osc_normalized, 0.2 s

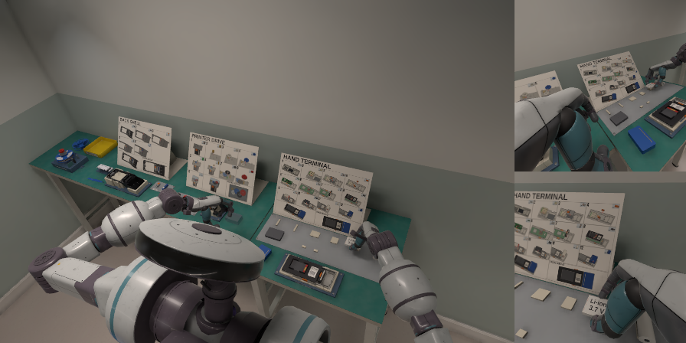R 756 -133 48, 1 47 -88, 100 0 1, 21, tips 21 29 153, 22 87 155, 9 54 80. L 556 363 175, 3 -40 -92, -96 25 -14, 33, tips 23 -21 137, 24 -95 139, 9 -54 93. Base. Camera -170 -356 1259, 63 44 -64, 47 -87 -13

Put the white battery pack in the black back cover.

[-0.161, 0.138, 0.118, 0.000, 0.000, 0.000, 0.89, 0.000, 0.000, 0.000, 0.000, 0.000, 0.000, 0.000, 0.007, -0.008, 0.000, 0.000, 0.000, 0.000, 0.000, 0.000, 0.46, 0.000, 0.000, 0.000, 0.000, 0.000, 0.000, 0.000, 0.000, 0.000, 0.000, 0.000, 0.000]
